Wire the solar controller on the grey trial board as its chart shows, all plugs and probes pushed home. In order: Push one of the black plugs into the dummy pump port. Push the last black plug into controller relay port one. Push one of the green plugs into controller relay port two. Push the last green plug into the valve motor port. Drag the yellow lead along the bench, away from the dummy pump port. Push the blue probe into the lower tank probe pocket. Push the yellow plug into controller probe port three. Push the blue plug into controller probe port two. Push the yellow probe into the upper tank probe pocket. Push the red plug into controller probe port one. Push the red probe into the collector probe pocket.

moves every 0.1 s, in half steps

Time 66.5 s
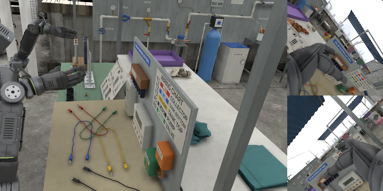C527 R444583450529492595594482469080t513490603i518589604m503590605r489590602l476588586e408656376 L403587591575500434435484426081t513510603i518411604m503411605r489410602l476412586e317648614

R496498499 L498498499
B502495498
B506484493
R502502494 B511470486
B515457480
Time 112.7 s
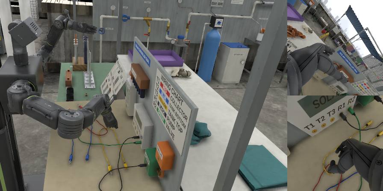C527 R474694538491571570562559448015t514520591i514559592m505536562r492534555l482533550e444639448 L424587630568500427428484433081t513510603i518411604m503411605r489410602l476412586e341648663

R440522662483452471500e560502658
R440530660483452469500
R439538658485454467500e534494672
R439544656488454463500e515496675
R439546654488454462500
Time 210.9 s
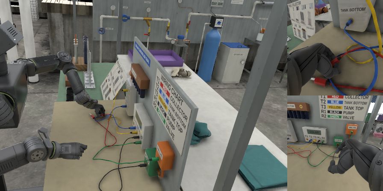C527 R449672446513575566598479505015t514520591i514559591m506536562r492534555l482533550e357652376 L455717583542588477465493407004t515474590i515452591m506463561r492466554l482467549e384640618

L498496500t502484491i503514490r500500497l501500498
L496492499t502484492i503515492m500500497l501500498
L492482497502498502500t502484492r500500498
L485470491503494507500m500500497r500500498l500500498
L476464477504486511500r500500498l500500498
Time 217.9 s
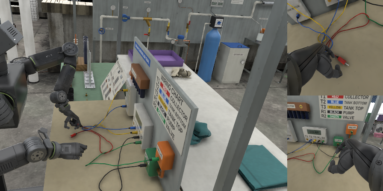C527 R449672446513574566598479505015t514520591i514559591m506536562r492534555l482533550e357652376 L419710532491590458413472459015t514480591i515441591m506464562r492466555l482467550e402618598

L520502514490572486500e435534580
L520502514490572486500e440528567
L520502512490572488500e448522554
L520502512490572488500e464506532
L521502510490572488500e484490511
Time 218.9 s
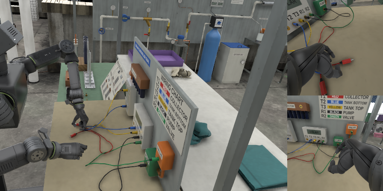C527 R449672446513574566598479505015t514520591i514559591m506536562r492534555l482533550e357652376 L426711536468588466412485546015t514480591i515441591m506464562r492466555l482467550e393618608

L508500501497522493500e488534520
L504500501497518495500e478556533
L500498502
L497498504498508500500
hold
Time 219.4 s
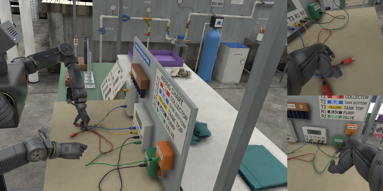C527 R449672446513575565598479505015t514520591i514559591m506536562r492534555l482533550e357652376 L427711536466589468417488555015t514480591i515441591m506464562r492466555l482467550e390624612

hold
hold
hold
L490506490e507504495
L483514481500504500500e511510494
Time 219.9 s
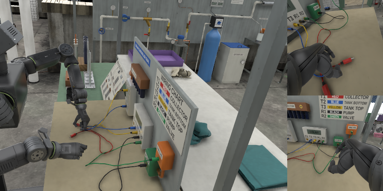C527 R449672446513575565598479505015t514520591i514559591m506536562r492534555l482533550e357652376 L426712536466589468418488555015t514480591i515441591m506464562r492466555l482467550e390626613

L475526467500506498500e518526489
L472534463498508498500e516542493
L475536467e511550496
L483532481e504548499
L491526492e500538502
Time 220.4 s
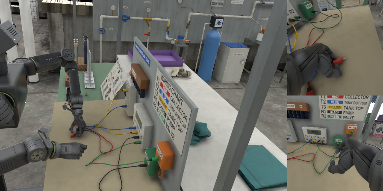C527 R449672446513574566598479505015t514520591i514559591m506536562r492534555l482533550e357652376 L422718530465589469420489559015t514480591i515441591m506464562r492466555l482467550e392633611

L496518499e493530505
Le495516505
hold
Li499500501
hold
Li499499501
hold
Lt500495500i500504501
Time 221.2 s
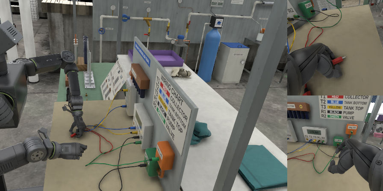C527 R449672446513574566598479505015t514520591i514559591m506536562r492534555l482533550e357652376 L422720529466589469420490559015t514480591i514442591m506464562r492466555l482467550e391636612

hold
Li500505500
Lt500497500i500505500
Li500505500
Li500504501
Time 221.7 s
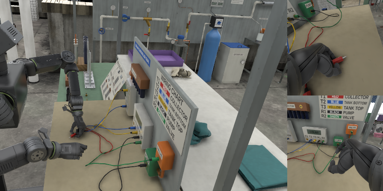C527 R449672446513574566598479505015t514520591i514559591m506536562r492534555l482533550e357652376 L422720530466589469420490559006t514474591i515448591m506464562r492466555l482467550e391636612

Lt500500499i500502499
Lt501492496i502509496m500500498r500500498l500500499
Lt502484492i503515491m500500497l500500498
Lt501487494i502512494r500500497l501500498
L498494500t501492497i501506498m500500497l501499498e498502502
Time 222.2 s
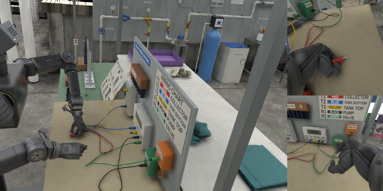C527 R449672446513574566598479505015t514520591i514559591m506536562r492534555l482533550e357652376 L422720530466589469420489559003t514473590i517452590m506464559r492466553l482467548e391637612

L498482500m500500497r500500498l501499498e493496507
L500470490500496502500i498507497r500500498l500500498e491504505
L505458472502490502500t502491496m500500497r500500498l500500498e498508500
L514460442505478507500
L525466403507462509500m500500498r500500498l500500498
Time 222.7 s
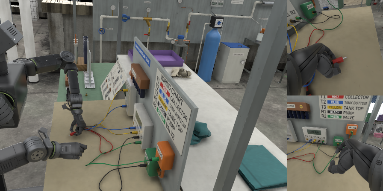C527 R448672446513575565598479505015t514520591i514559591m506536562r492534555l482533550e357652376 L423714526465588469417487555003t514474591i515452591m506463555r492466551l482467545e391638612

L538472387506448513500t502489495i502509496m500499498r499500498
L545472392503438515500t502487494i502511494l500499499
L548470421500432514500t502486493i502512493r500499498l500499499
L548468458497430516500t502484491i501514491
L549468488497430516500t503483490i501515490m500500499r500499499l500499499
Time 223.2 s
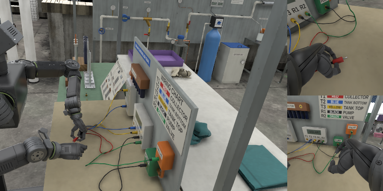C527 R449672446513574566598480505015t514520591i514559591m506536562r492534555l482533550e357652376 L432709507471586458405476517003t514473591i516452591m506462553r492465548l482466543e402647600

L548468506495432515500t503482490r500499499
L549468513495432515500i503516490
L548468517495432517500r500499499
L548468517497432518500e517480483
L548466517497434518500e520472479
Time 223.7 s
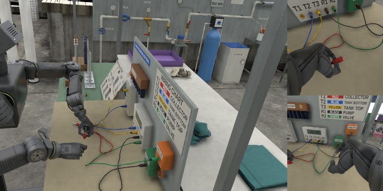C527 R449672446513574566598479505015t514520591i514559591m506536562r492534555l482533550e357652376 L443702508484581444411464473003t514473591i516452591m506462552r492464547l482465543e404647597

L548466518495434517500e518474481
L549470523495434517500e515476482
L552474529493434515500e515464482
L557480536489432514500e513458486
L561486545488434512500
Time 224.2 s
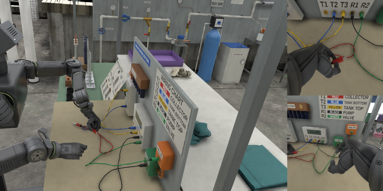C527 R449672446513574566598479505015t514520591i514559591m506536562r492534555l482533550e357652376 L454697513503578437438452438003t514473591i516452591m506462552r492464547l482465543e407640594

L566492554484434511500
L569496561482434511500
L568500563480434511500
L570500563480434509500
L570498563482434509500
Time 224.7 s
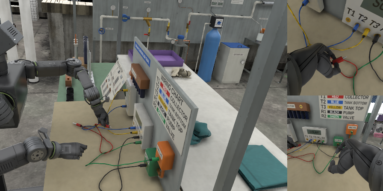C527 R449672446513575566598479505015t514520591i514559591m506536562r492534555l482533550e357652376 L470696524527571434475439425003t514473591i516452591m506462552r492464547l482465543e407641595

L571500561482434509500
L569500561482434511500e511494484
L569506557482440509500e514490478
L570514551487452506500e520496469
L562524537491468503500
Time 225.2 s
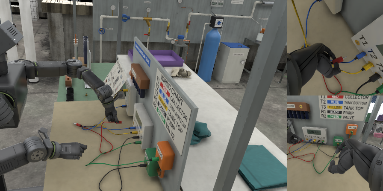C527 R449672446513574565598479505015t514520591i514559591m506536562r492534555l482533550e357652376 L485696536549566442512430430003t514473591i516452591m506462552r492464547l482465543e409641591

L552528525
L538526515
L527520511
L515514507
Lt502487493i502512492
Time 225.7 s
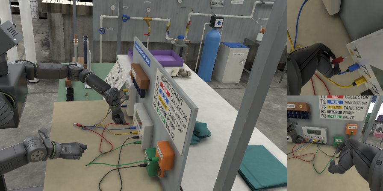C527 R449672446513574566598479505015t514520591i514559591m506536562r492534555l482533550e357652376 L494702540552565445518428432003t514473591i516452591m506462552r492464547l482465543e412644586

Lt502492497i502508496
Li501508496
hold
Lt502491496
hold
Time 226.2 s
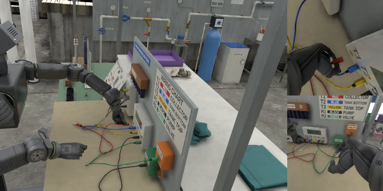C527 R449672446513574566598479505015t514520591i514559591m506536562r492534555l482533550e357652376 L494702540553565445517429432004t515474591i516452591m506462552r492464547l482465543e412644586

hold
L501498504500494498500
L505498507499490496500
L509496508499488496500
L509498508499490496500
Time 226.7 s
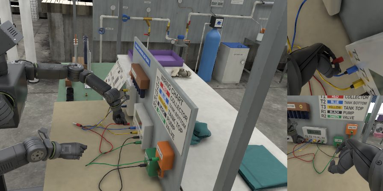C527 R449672446513574566598479505015t514520591i514559591m506536562r492534555l482533550e357652376 L495702541556564447519428433004t515474591i516452591m506462552r492464547l482465543e412644586

L509498506
L509498506
L511498506
L513498506
hold
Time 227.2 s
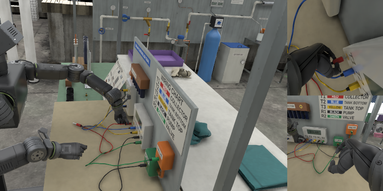C527 R449672446513574566598479505015t514520591i514559591m506536562r492534555l482533550e357652376 L498702542558563448520428434004t515474591i516452591m506462552r492464547l482465543e412644584

hold
hold
L500498502
hold
hold
L502498502t501488494i502511494
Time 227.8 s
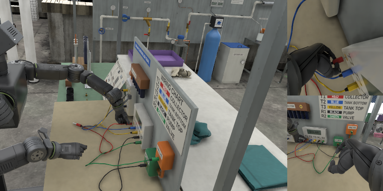C527 R449672446513574566598479505015t514520591i514559591m506536562r492534555l482533550e357652376 L499702542558563448520428434004t515474591i516452591m506462552r492464547l482465543e413645583

L506498503t502484491i503513491
L508498503t502482490i503515490
L510498504t503480489i504517488
L510498504t504479487i505519486
L511498504t504477485i505521484
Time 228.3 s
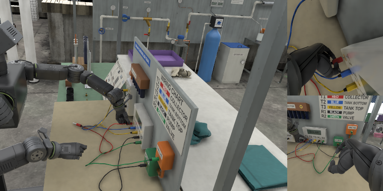C527 R448672446513574566598479505015t514520591i514559591m506536562r492534555l482533550e357652376 L500702542558563448520428434003t514473591i515452591m506462552r492464547l482465543e413645582

L511498504
L511496504
L511496504
L513496504
L515496505
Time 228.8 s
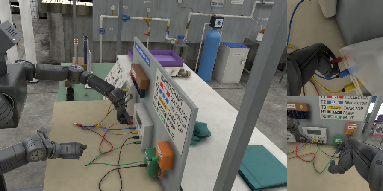C527 R448672446513574566598479505015t514520591i514559591m506536562r492534555l482533550e357652376 L501701542558563448520428434002t512472590i515451592m506462552r492464547l482465543e414645580

L517496507
L517498507
L517498507
L517498507
hold
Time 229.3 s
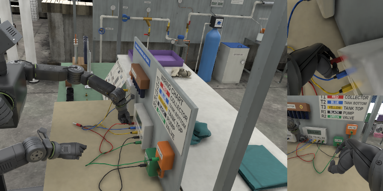C527 R448672446513574566598479505015t514520591i514559591m506536562r492534555l482533550e357652376 L503702542558563448521428434001t510470589i515451592m506462552r492464547l482465543e415645578

hold
hold
hold
L501496504t505484491i504518488
L496496501t502494498i501507497
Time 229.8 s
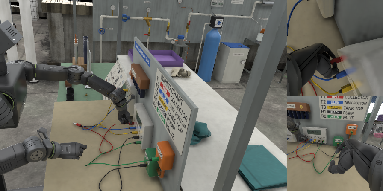C527 R448672446513574566598479505015t514520591i514559591m506536562r492534555l482533550e357652376 L503701542558563449521428434002t510470589i515450592m506462552r492464547l482465543e415645578

L494496501t500501500i500500501
L491496503t500501500i500499500
L481488507t500502499i500499499
L463478512t500502500i500499499
L424466515t500505500i499495499m500500502r500501501l500501501
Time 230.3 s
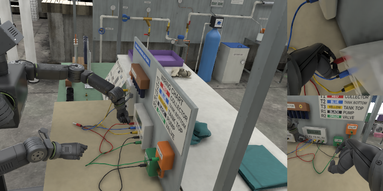C527 R449672446513574566598480505015t514520591i514559591m506536562r492534555l482533550e357652376 L500699543558563449520428434006t510474589i515448593m506462552r492464547l482465543e413644583

R497500506 L386458515500502498500t502507502i499492499m500501505r500502503
R503508527496494501500 L359456518497510493500t503505501i499494499m500502506r500501505l500502504
R511520555491486503500 L350454522492522486500t503503501m500501506
R520536595485476505500 L360456534487536480500t502501500m500500505r500500502
R529550625479468506500 L376454545484546473500r500500503
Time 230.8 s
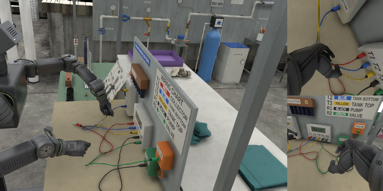C527 R451676456505578563597482514015t514520591i514559591m506536562r492534555l482533550e366649375 L473690548557556439505424435015t513480590i514441592m506464561r492466552l482467547e398639606

R533558648476464508500 L389452552481554468500t501500500l501500501
R531562658474460508500e736412556 L397450555480556464500
R524564663476458508500e730424591 L401450558482558462500r500500502l500500501e344496578
R516564665476458508500 L400450560485558461500l500500501
R503562669479456506500 L403450564491558460500l500500501
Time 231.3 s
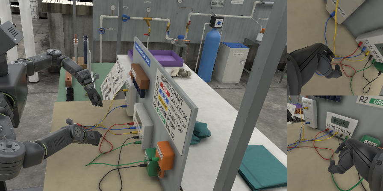C527 R456690487485587546590493543015t514520591i514559591m506536562r492534555l482533550e411633386 L452680558539536415463421450015t514480590i514441592m506464562r492466555l482467548e368639625

R493560669481454507500 L407452567497556457500l500500501
R479558669483452507500e640482673 L412454572510552455500l500500502
R465556666486452508500e615482676 L420460575520546453500
R448552659488452508500 L430466577532540455500
R432548655491452507500 L440474575540532454500
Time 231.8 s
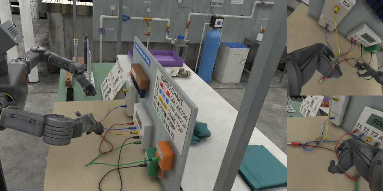C527 R450702520467590528570504571015t514520591i514559591m506536562r492534555l482533550e439629420 L435672573520537409427444461015t514480590i514441592m506464562r492466555l482467550e340637629

R421544651493452507500 L451482571548522458500
R416540644495452507500 L460488566552514458500
R423534627497458508500 L469492564556510459500
R435528602499466506500 L471496560556506459500
R452518575499474504500 L474498558558504459500
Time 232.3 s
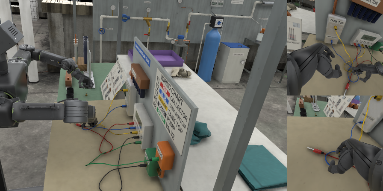C527 R435710545456589512546511588015t514520591i514559591m506536562r492534555l482533550e446630453 L428671588527562426412484454015t514480590i514441592m506464562r492466555l482467550e324636627

R464512553499482504500 L476498555556502461500
R478506531 L478498547549502466500
L481498539539502472500e460502487
R495500503502498500500 L487498528530502479500
L491498519521502485500
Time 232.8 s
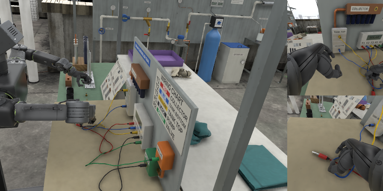C527 R432711551454588509540512591015t514520591i514559591m506536562r492534555l482533550e446634459 L425672598541574447412517456015t514480590i514441592m506464562r492466555l482467550e313635624

hold
L495498503
L498498500502500498500
hold
hold
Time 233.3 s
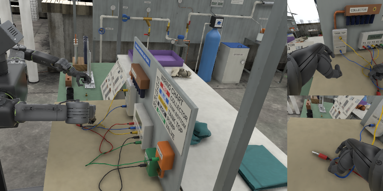C527 R432711551454588509540511591015t514520591i514559591m506536562r492534555l482533550e446635459 L425672599542575449412520457015t514480590i514441592m506464562r492466555l482467550e312635623

L498498498
hold
Re499492506
R499498496
hold
hold
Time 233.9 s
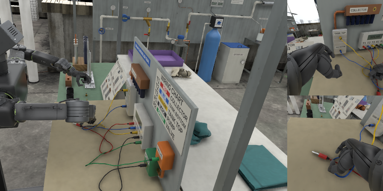C527 R432711551454588509540511591015t514520591i514559591m506536562r492534555l482533550e446634460 L425672599542575449412520457015t514480590i514441592m506464562r492466555l482467550e312635623

R498498498
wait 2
R487506504e501514504
R474514510500498498500e499524508
R461526515e498540514
R454536518500496500500e496548522
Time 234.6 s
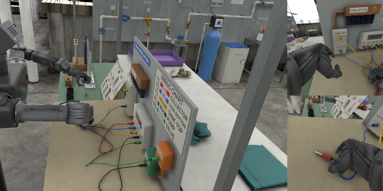C527 R428714552455589509539511591015t514520591i514559591m506536562r492534555l482533550e446636461 L425672599542575449412520457015t514480590i514441592m506464562r492466555l482467550e312635623

R463536516500498500500e495550515
R476534508e495548507
R487524502e496542499
R494518499e497534495
hold
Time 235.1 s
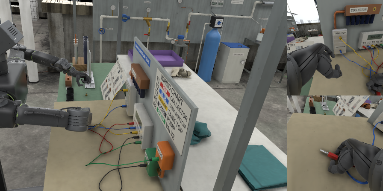C527 R424720554454589508538511592015t514520591i514559591m506536562r492534555l482533550e445645462 L425672599542575449412520457015t514480590i514441592m506464562r492466555l482467550e312635623

hold
hold
hold
Rt500505500i500496501
hold
Ri500496501
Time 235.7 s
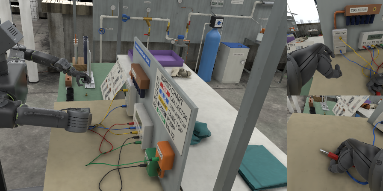C527 R424720554454589509539511592010t514523591i514556592m506536562r492534555l482533550e445646462 L425672599542575449412520457015t514480590i514441592m506464562r492466555l482467550e312635623

Rt500503500i501495500
Ri501495500
Rt500502500i501495500
Rt500499500i499500500
Rt501505497i501494497m500500499r500500499l500500499
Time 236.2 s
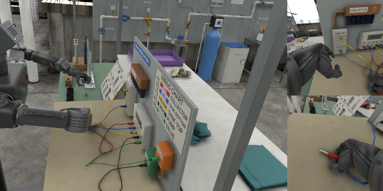C527 R424720554454589508538511592005t514525591i515551592m506536562r492534555l482533550e445647462 L425672599542575449412520457015t514480590i514441592m506464562r492466555l482467550e312635623

Rt501513493i502488493m500500497r500500498l501500498
R498500498t502515492i503486492
R498496498t501512495i502489495m500500497r500500498l501500498
R496488497t501507498i501493498m500500497r500500498l501500498
R490478490498502500500i501493497r500500498
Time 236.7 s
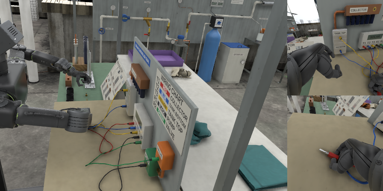C527 R424720554454589508538511592002t515527590i515548591m506536558r492534553l483533548e445646462 L425672599542575449412520457015t514480590i514441592m506464562r492466555l482467550e312635623

R476474475498506500500t501508497i502492497m500500497r500500498l500500498
R464468449493518503500i502492496r500500498l500500498
R460456416488534508500
R472444392485548514500t501510495i501491495m500500498r500500498l500500498
R493436379481556515500t502512494i501489494r500500498
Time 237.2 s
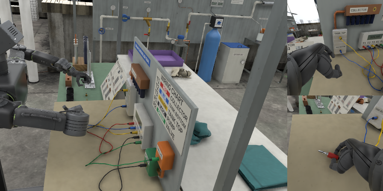C527 R418712543453588511552518584002t514527591i517548591m506536555r492534550l483533545e446644450 L425672599542575449412520457015t514480590i514441592m506464562r492466555l482467550e312635623

R511432380480560519500t502513493i501488493m500501498
R521432390480562523500t502515493i501486492r500501499l500501499
R530428410481562525500t502516491i503485490m500501499
R534428431485560530500t503518490i504483489r500501499
R539424454489560530500t503518490l500501499e483452446
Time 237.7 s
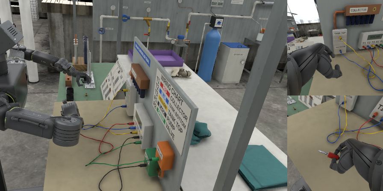C527 R423698523447582522577536552002t514528590i516548591m506537553r492535548l482534544e443636429 L425672599542575449412520457015t514480590i514441592m506464562r492466555l482467550e312635623

R542422469492560533500r499501499e483454456
R544420479494560533500e485456467
R545420486494560533500
R545420488494560533500
R543422487496560534500t502513494i503487493r500501499
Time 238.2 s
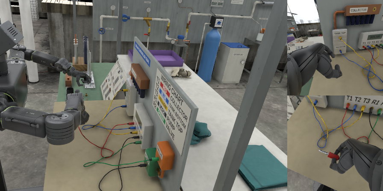C527 R432682519443570542581557515002t514528590i515548591m506538553r491536547l482535543e440628422 L425672599542575449412520457015t514480590i514441592m506464562r492466555l482467550e312635623

R545422488496560534500t502514493i503486492
R548422490498560534500t502516492i503485490
R553420497500560533500t502512494i502489493
R560420504504560533500i502488492
R567420514509560530500t503514493i502486491e497472506
